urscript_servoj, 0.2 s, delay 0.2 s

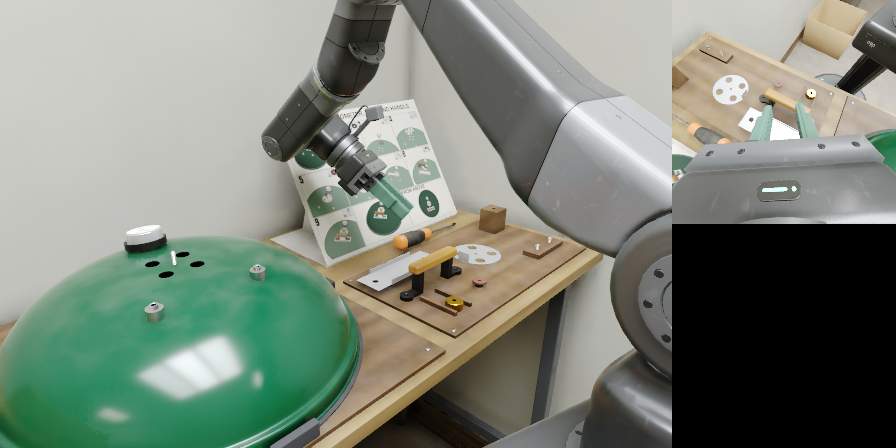R joints -7 63 60 -25 101 -37, 585 -84 131, -58 -50 -64, -72 68 13, 33. Torso joints 439. Camera -78 359 410, 84 -40 -36, -44 -90 -2
servoj([-0.1307, 1.1059, 1.0433, -0.4384, 1.7576, -0.6525])
rq_move(179)
set_torso([0.439])

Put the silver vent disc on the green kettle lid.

servoj([0.1024, 1.2137, 0.8679, -0.3559, 1.7724, -0.4749])
rq_move(207)
